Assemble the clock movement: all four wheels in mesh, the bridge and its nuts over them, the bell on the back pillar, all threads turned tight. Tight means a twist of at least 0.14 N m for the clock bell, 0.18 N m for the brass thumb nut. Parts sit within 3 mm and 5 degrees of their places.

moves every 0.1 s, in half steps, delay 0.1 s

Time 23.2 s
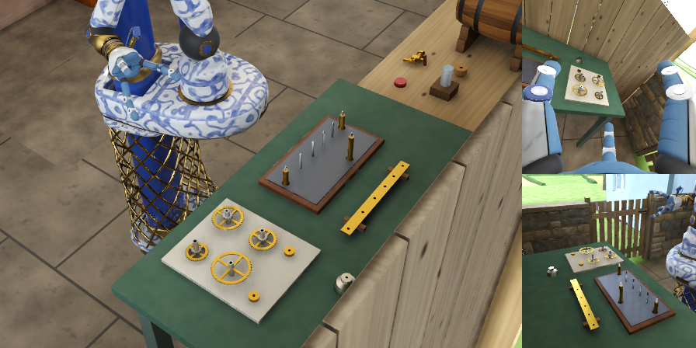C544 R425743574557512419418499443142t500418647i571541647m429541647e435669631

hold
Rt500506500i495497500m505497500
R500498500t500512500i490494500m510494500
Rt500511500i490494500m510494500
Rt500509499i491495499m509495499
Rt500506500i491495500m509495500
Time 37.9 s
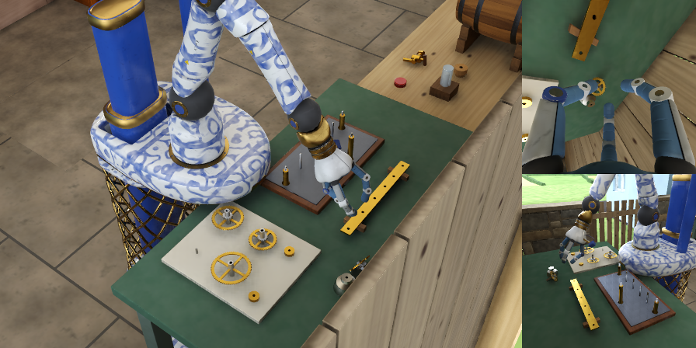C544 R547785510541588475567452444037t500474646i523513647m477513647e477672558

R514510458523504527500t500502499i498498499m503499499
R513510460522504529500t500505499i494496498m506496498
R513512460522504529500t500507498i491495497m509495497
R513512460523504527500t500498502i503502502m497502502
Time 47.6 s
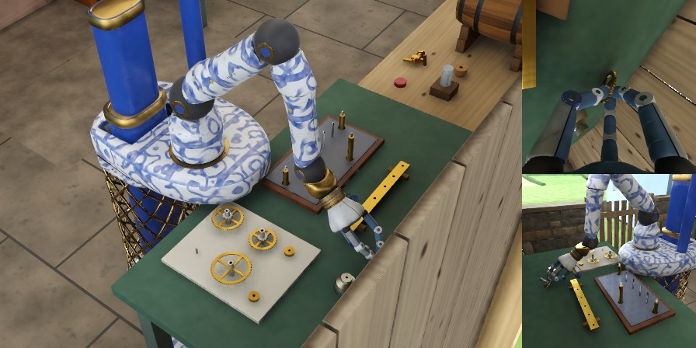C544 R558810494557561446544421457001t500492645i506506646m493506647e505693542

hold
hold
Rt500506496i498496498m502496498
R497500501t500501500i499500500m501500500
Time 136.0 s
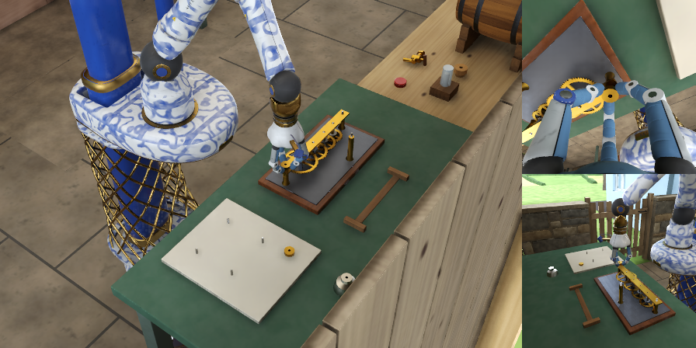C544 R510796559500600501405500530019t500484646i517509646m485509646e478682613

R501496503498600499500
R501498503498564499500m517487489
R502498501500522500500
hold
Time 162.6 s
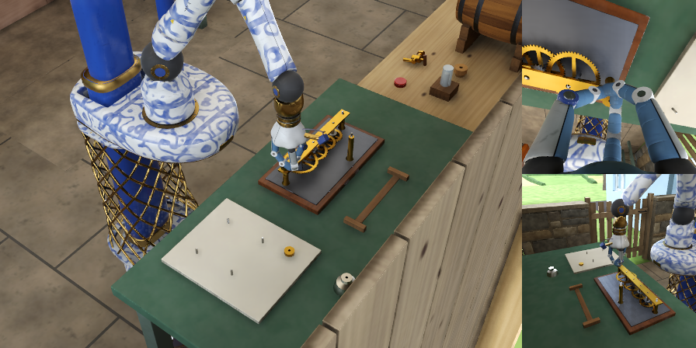C544 R511797558501600499417500444006t500490644i509492640m511505636e474680608

R487500505501532503500t500496503i501514507m483498511
R488500503501530503500i498512506m485497511
R487502505501518503500i496512505
Ri493511503
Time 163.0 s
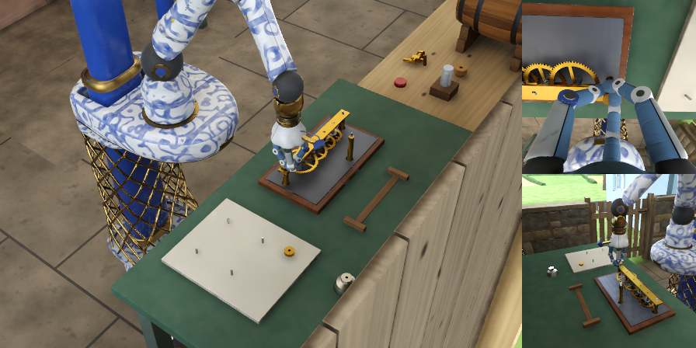C544 R511796558501600499407500462011t500486647i512491644m511503638e475680609

Rt500504498i493512501m487498507
Rt500515493i480505492m498492499
R489504506502500501500t500505499i491512502m485499508
Rt500502499i493513501m487498507
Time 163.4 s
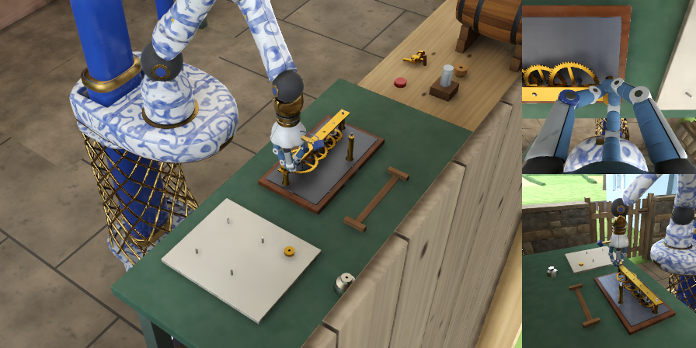C544 R511796558501600499407500463010t500488647i512490644m511503638e475680609

R497498501500500500500t500511494i481506493m498492499
Rt500521487i470499482m508486490
Rt500525483i465496475m515482482
Rt500523485i466496476
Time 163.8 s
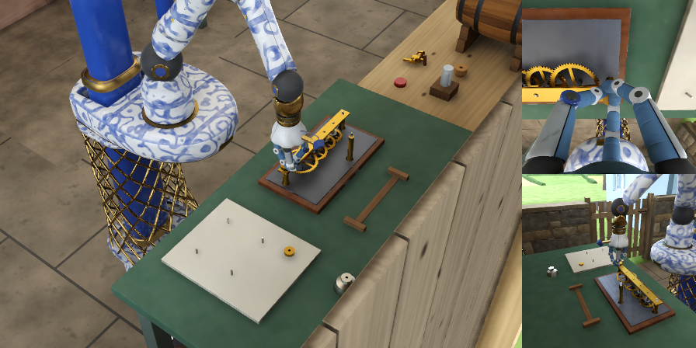C544 R512796558501600499407501463007t500491645i510490644m510503639e475680609

hold
Ri468494477m516486483
R491500500501496503500t500515489i472497481m510490488
R489500500503492503500t500499497i488507494m491502501
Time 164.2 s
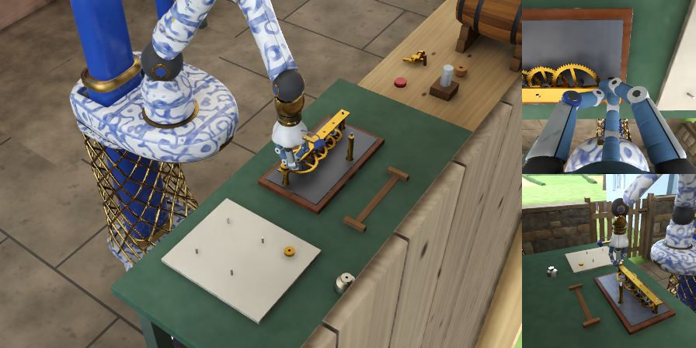C544 R512796559501600499407500462008t500495643i510485641m513500637e476680609

R485500500503476503500t500484503i507519503m472513508
R485498500502456501500t500481504i514523505m469514509
R488500502500442500500m470514510
R492504503499434502500i507514503m472512509
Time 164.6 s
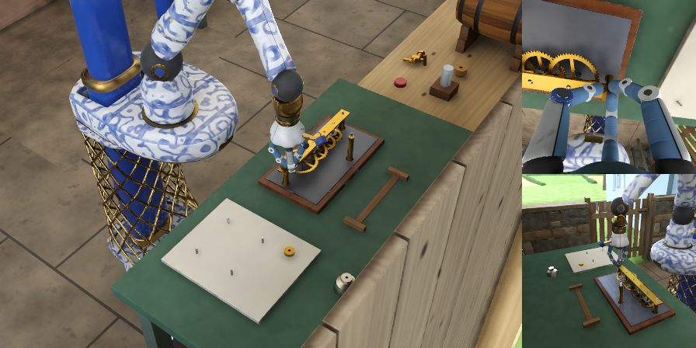C544 R510795558500600500421500439019t500477646i521505645m495507639e473679607

R494506504501432503500m472511508
R490508502502432501500m471511509
R490508502502436501500m470511509
R490510502501442503500m470513509
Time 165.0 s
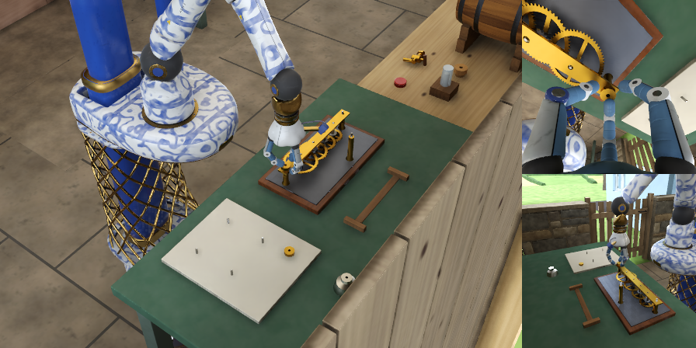C544 R510795559500600500458500409029t500475647i522513647m485508641e470677604

R493512501499458502500m470514509
Rm471515509
Rm506499500
Rm518493497
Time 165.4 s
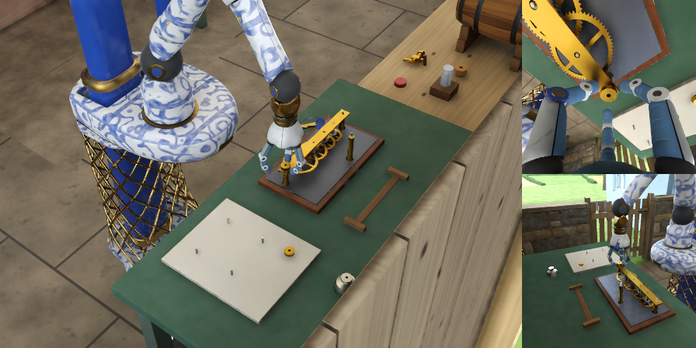C544 R509796559499600499475499403049t500475647i522513647m457521650e470678603

Rm518492497
Rt500502500i498499500m506497498
R497500501t500505500i496498500m506497499
Rt500505500i496497500m506497499
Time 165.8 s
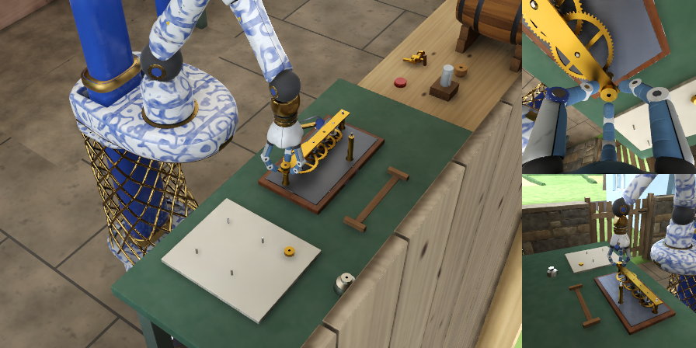C544 R509796559499600499476499403034t500477647i521512647m476514647e470677603

R497500501500502500500t500505500i495497500
R497500501502504501500t500505500i495497500m505498500
R497500501502504501500t500503500i499500500m504498500
R497500501500504500500t500499500m504498500
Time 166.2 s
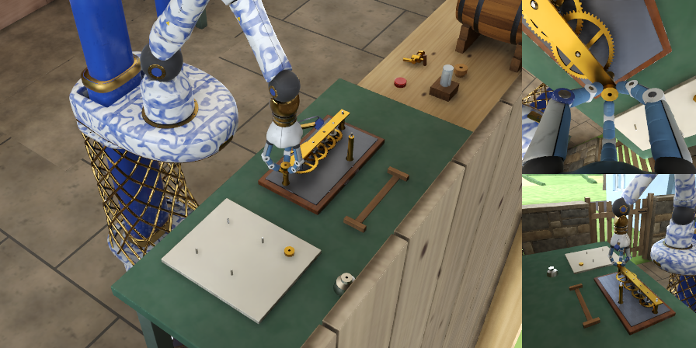C544 R509796559499600500473500404024t500481647i518510648m482510647e470677603

R497500501500508500500m504497500
R498500499500512500500m504498500
R500500500500520500500m504497500
R500500500500528500500t500504498i494497497m504498498
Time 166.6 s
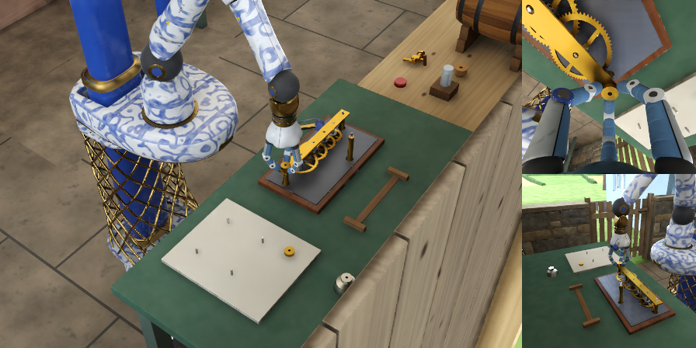C544 R508796559499600500467500406023t500480647i519511647m485509647e470677603

R500500500500532500500t500515493i481490490m516491490
R500500500500532500500t500523487i470484480m526484480
R500500500500532500500t500526485i466482476m530482476
R500500500500532500500m529482477
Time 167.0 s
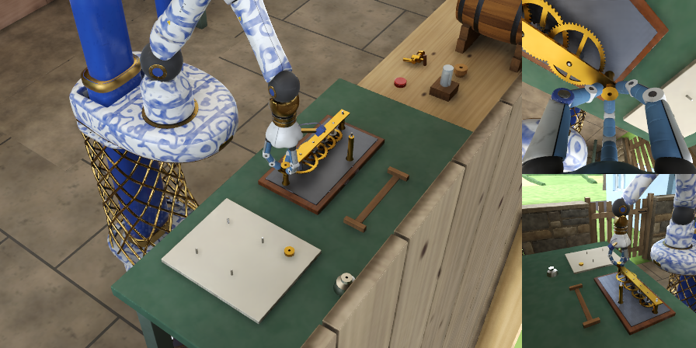C544 R508797559499600500443500418019t500482646i518509646m488508646e471678605

R500498500500534500500
R498498499500534500500i468483477
R498500499500534500500
R498498499500532500500
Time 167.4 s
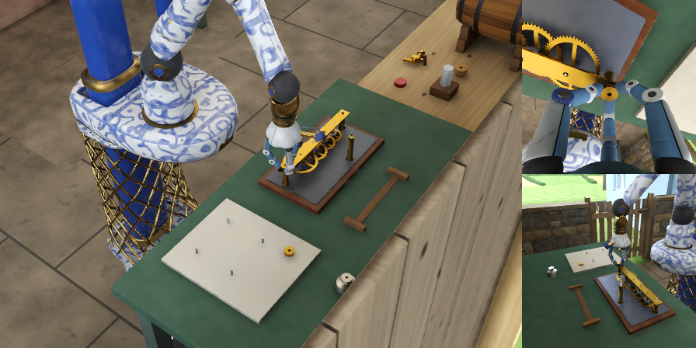C544 R508797559500600500424500435018t500482646i517509646m488508646e473679606

R498498499500532500500
R498500499500532500500
R498500499500534500500
R498498499499534502500
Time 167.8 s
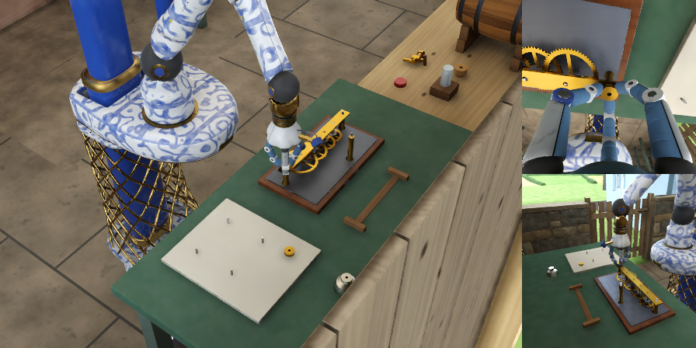C544 R509797559500600501410500456018t500482646i518508646m488508645e474679608

R499498497499534502500i466485477m527482478
R497500497498532499500
R498500499500494500500
Ri465487477m526480478
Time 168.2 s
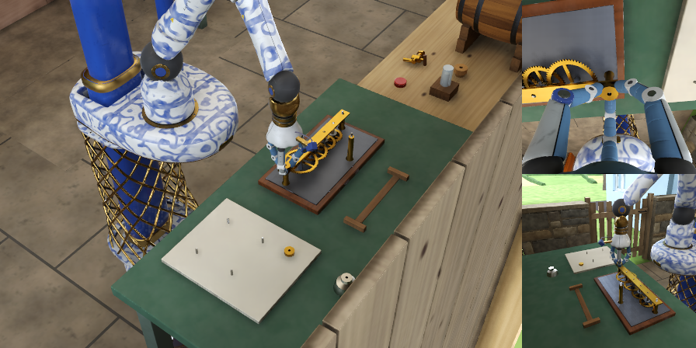C544 R509797560500600500405500468018t500482646i518507646m489509645e474680609

hold
hold
hold
R498500499500504500500
R498500499500510500500t500526485i465486476m528481477
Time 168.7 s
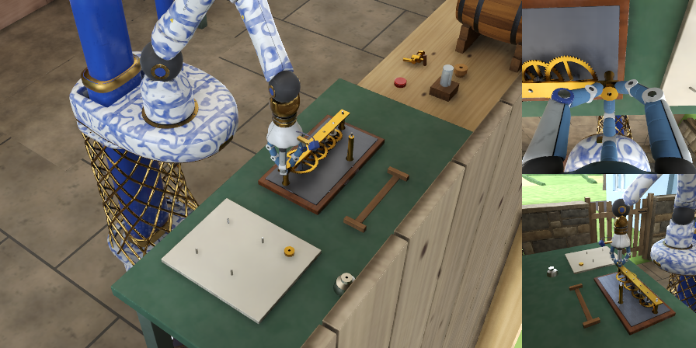C544 R509797559499600501406500465018t500482646i518508646m488508645e474680608

R498500499500512500500
R498500499498510499500
R498498499498506499500
Ri471478476m526480477
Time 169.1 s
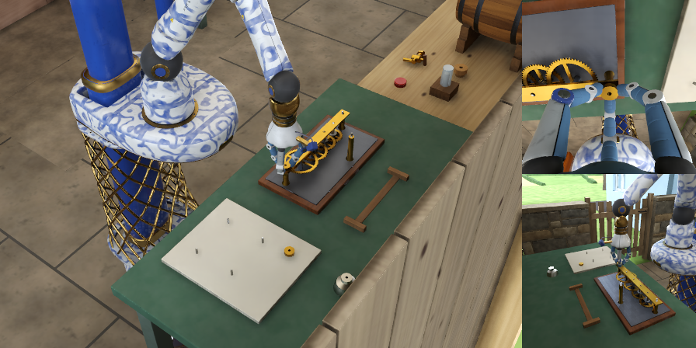C544 R508797560500600500404500472017t500482646i513514646m489508645e474679609

hold
hold
R499500497500508500500i472477476m526480478
R501500498500514500500
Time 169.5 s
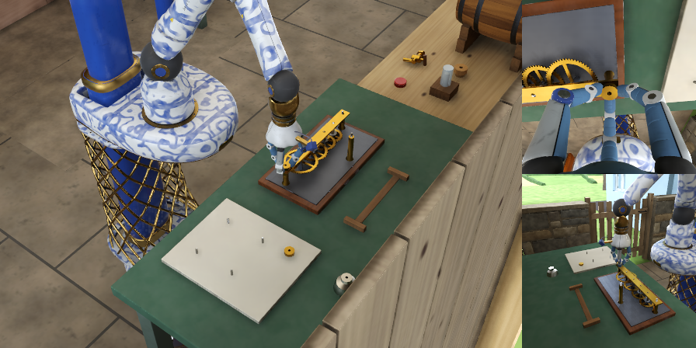C544 R508797560500600500403500474017t500482646i514513646m489508645e474680609

R501498498500510500500
hold
Rt500527484i472477476m525480478
hold
Rt500521489i477483484m520485485
Rt500508497i492493496m507494496
R501496498t500499500i500501500m499500500
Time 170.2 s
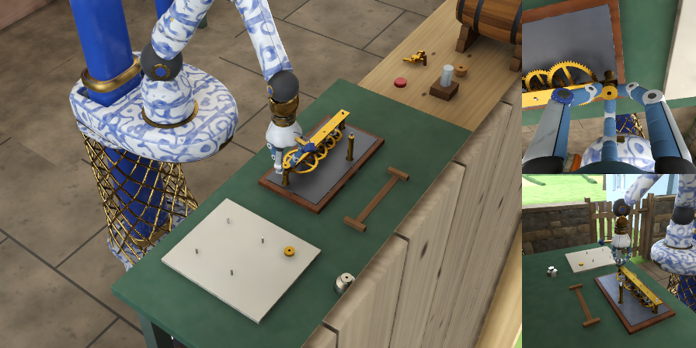C544 R508797560500600500402500479018t500481646i515512646m489508645e475680610

R501494498t500499500i501501500m499500500
R501492498500498500500t500499499i501501499m499500499
R501486498500490500500t500499499i501500499m499500499
R500478496500480500500t500495500i505502500m494503500
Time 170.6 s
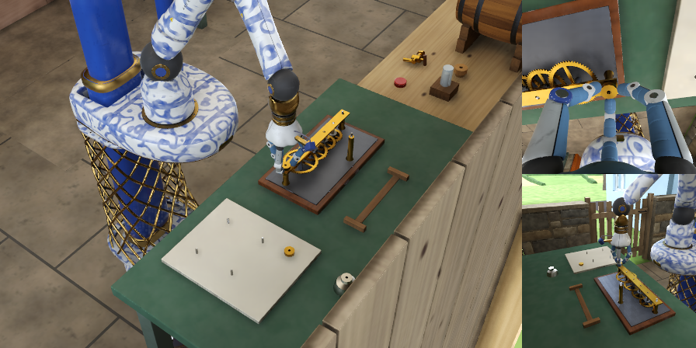C544 R509795559500600500403500476023t500479646i516513646m487510646e473679610

R500468485500468500500t500490500i509503500m487506500
R501466468500458500500t500492501i508502501m488505501
R500480439500452500500t500496500
R502496416500448500500i503500500
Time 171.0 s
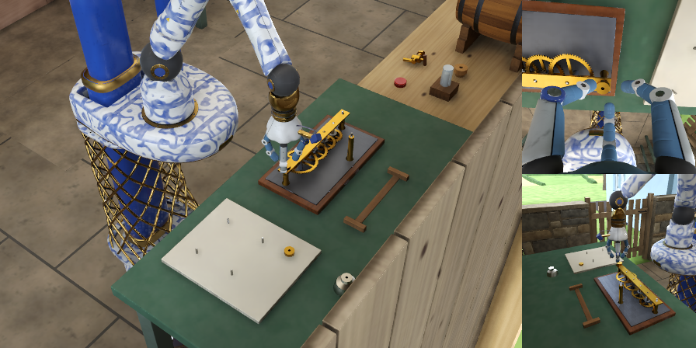C544 R509789554500600500412500452042t500470647i524515646m476514646e471677608

R500506404500446500500
R500512404500442500500i501500500
R501514402500440500500
R501516402500442500500
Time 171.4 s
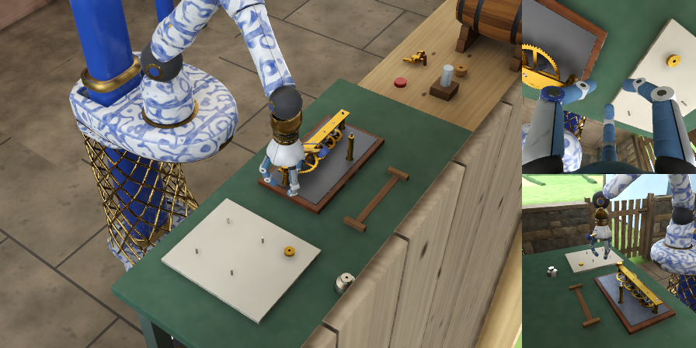C544 R509791531499600501444500417044t500470646i526516647m474515646e476685591

R499516402499442497500
R498516403499442497500
R500518409498446499500
R501524418498450499500
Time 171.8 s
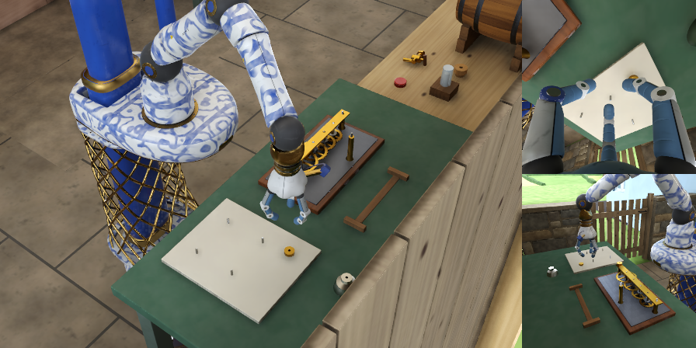C544 R509795510499600501483501401044t500470646i526516647m474515646e478694574

R499530436498452499500
R499532458499458497500
R502526481499474497500
R500518496498488499500
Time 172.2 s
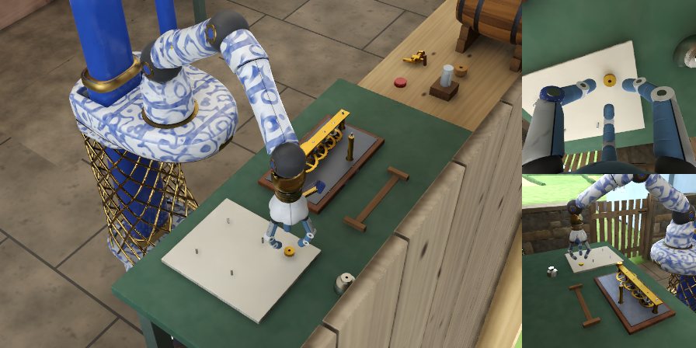C544 R509801500500600501512501401044t500470646i526516647m474515646e478701566

R500508500
R500502500500498500500
hold
hold
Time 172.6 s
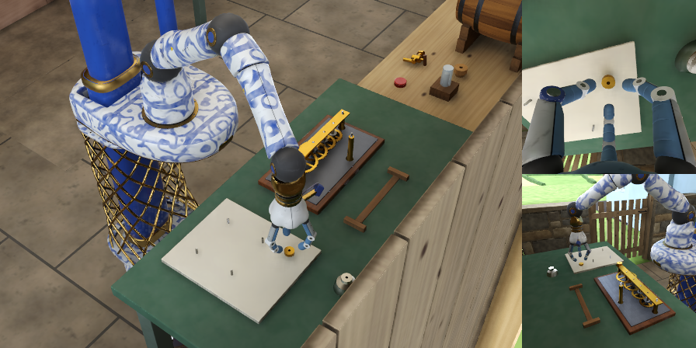C544 R509802500500600500515500401044t500470646i526516647m474515646e478702565

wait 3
R499506502t500504500i496497500m504498500
R497516501
R497528501t500504500i496497500m504498500
R499536502t500506498i492495497m508495497
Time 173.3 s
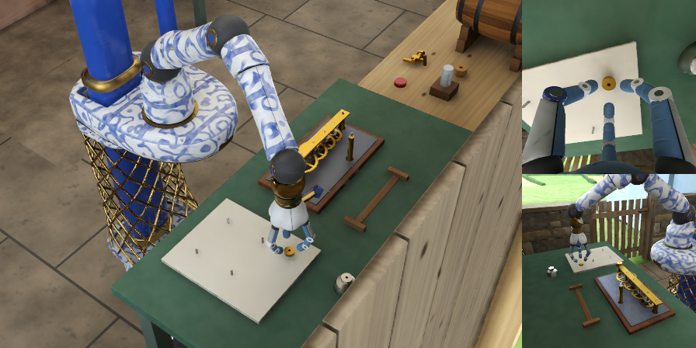C544 R509805500500600500515500401037t500473646i523513647m477513646e478703564

R499532502t500501500i499500500m501499500
R499522502t500505499i493496498m506496498
R498514499t500498501i503502501m497502501
R500506500m497502501
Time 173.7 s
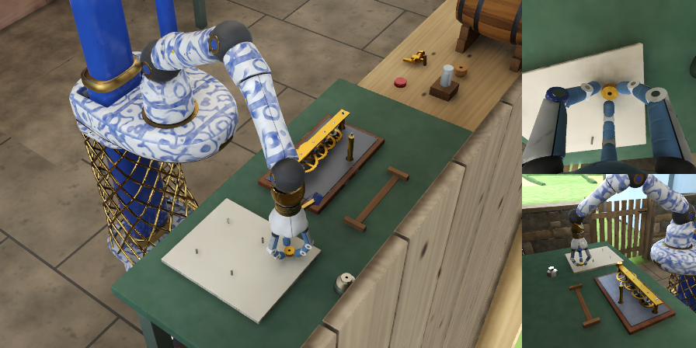C544 R509811500500600500515500401026t500478645i518510645m482510645e479705563

hold
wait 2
Rt500502500i498499500m501499500
Rt500504500i497498500m503498500
Rt500504500i496498500
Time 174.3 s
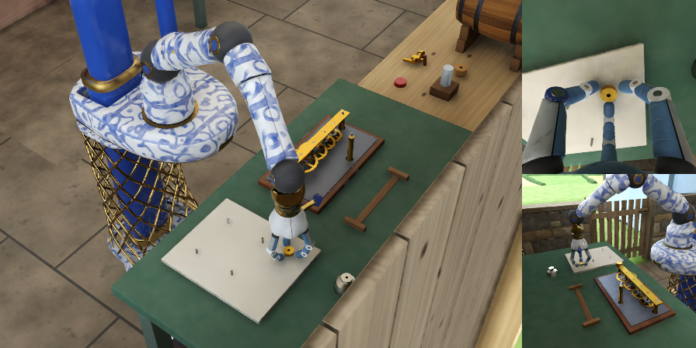C544 R509812500500600500515500401032t500476646i521512646m479512646e479706563

Rt500504500i496498500m504498500
Rt500504500i496498500m504498500
Rt500504500i496498500
Rt500499500i501500500m504498500
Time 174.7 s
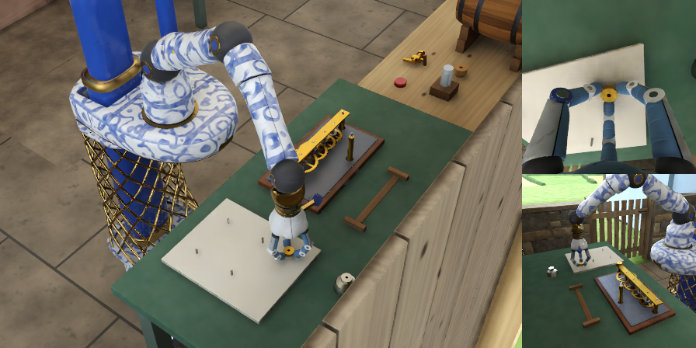C544 R509812500500600500515500401023t500481647i517510647m483510646e479706563

Rt500503499i496497498m504498498
Rt500508496i490494495m509494495
Rt500510496i488494494m510494495
hold
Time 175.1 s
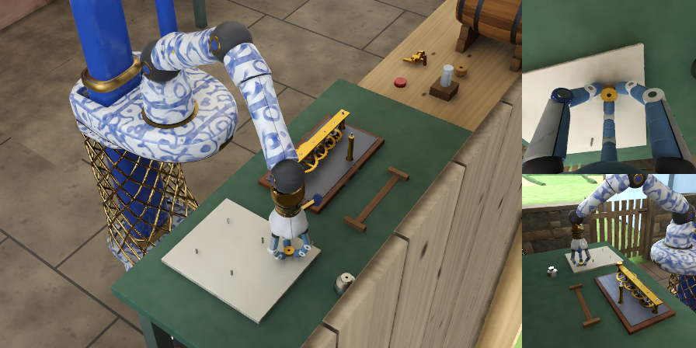C544 R509812500500600500515500401021t500481646i517509646m484509646e479706563

hold
R500488500496494498500
R499474502493486497500i490494495m510494495
R503454514484478491500
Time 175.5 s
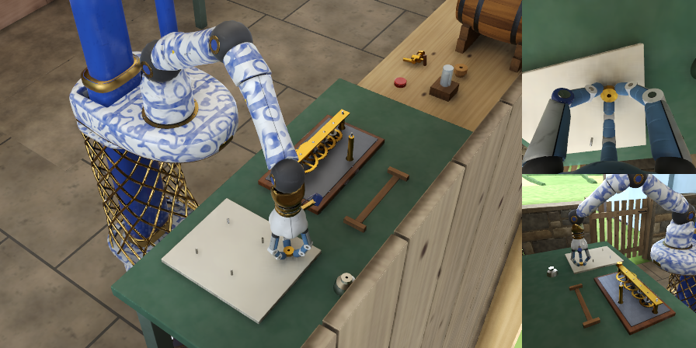C544 R509810500501600499518498402020t500482646i516509646m484509646e478703564

R508438527476474485500
R516434553469474480500
R525440574468472479500
R529452589468470479500
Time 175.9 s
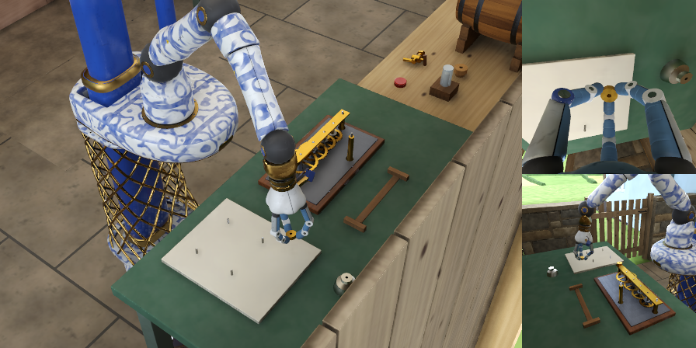C544 R512797508515597481535477409020t500482646i516509646m484509646e469685579

R532464597467468477500t500509496i488493494m511493494
R534476598469468476500t500510495i487492493m513492493
R532482597472468479500t500512495i485491492m514491492
R534486598477466483500
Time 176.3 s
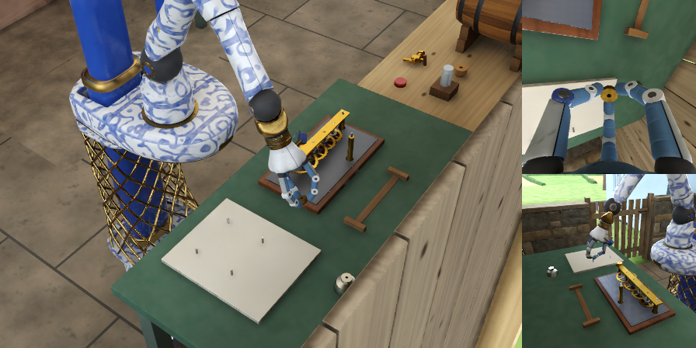C544 R518791526535587466547452426020t500482646i516509646m484509646e459676588

R536488598481466488500
R538492597489466495500
R540494598494466499500
R539494596497466503500
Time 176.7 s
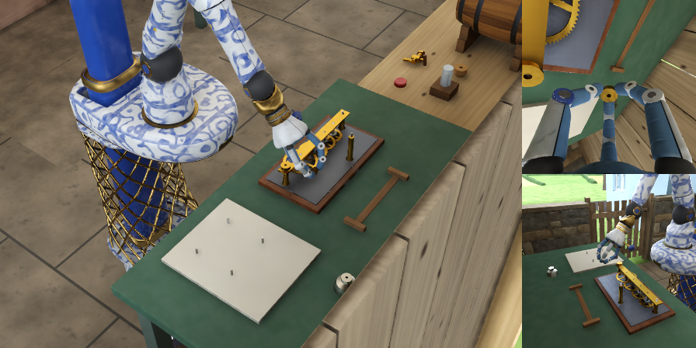C544 R526788547551578464558438447020t500482646i516509646m484509646e453672593

R537494595498466506500
R535494589500468511500
R535494585503470519500
R535494581507472525500
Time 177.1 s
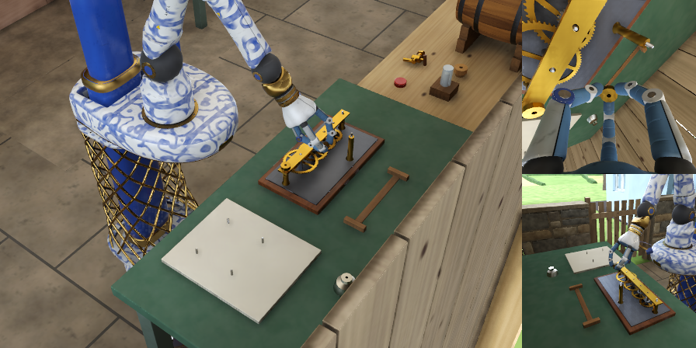C544 R535787571554581477574441467020t500482646i516509646m484509646e455671603

R533492573507474525500
R531492570506476527500
R534492578508474532500
R539492591507472538500
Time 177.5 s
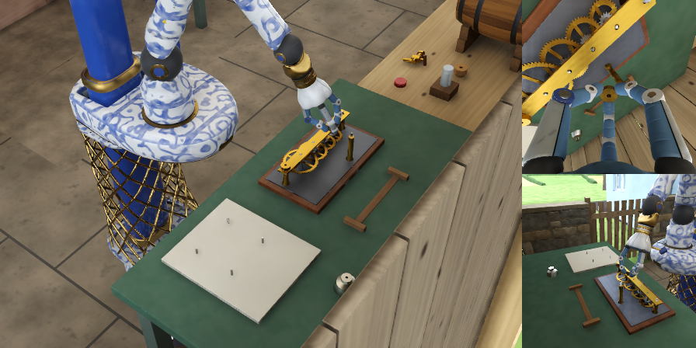C544 R542785588540591491589459481020t500482646i516509646m484509646e462673613

R542496595505472539500
R541504592502472540500
R532518573504474537500
R520530548502478531500
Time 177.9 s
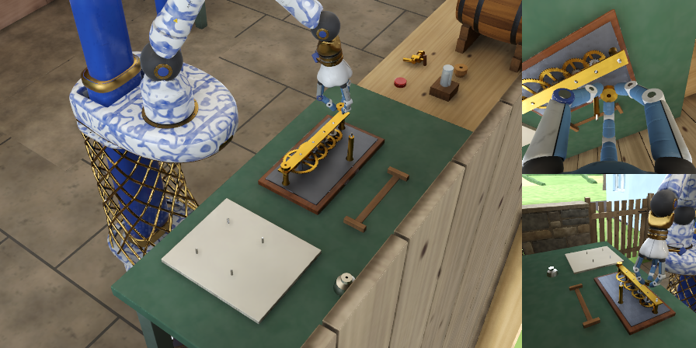C544 R550786608512599499599488500020t500482646i516509646m484509646e476681620

R509530524503486519500
R503524508501494507500
R499512502
R500504500
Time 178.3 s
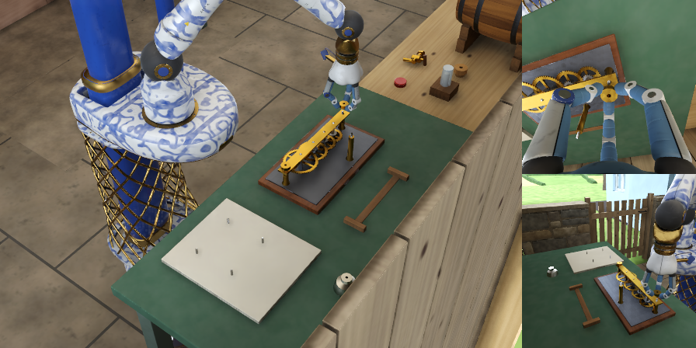C544 R551791612499600500600501509020t500482646i516509646m484509646e483686621

R500500500
hold
hold
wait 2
R500502500
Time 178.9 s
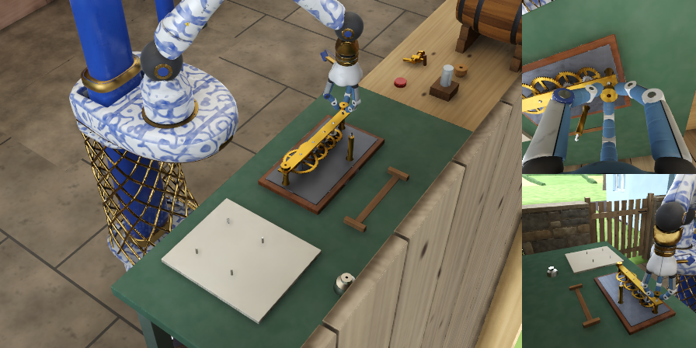C544 R551792612500600500600500509020t500482646i516509646m484509646e483686621

R497506501
R497508503
R498510504
R499510502
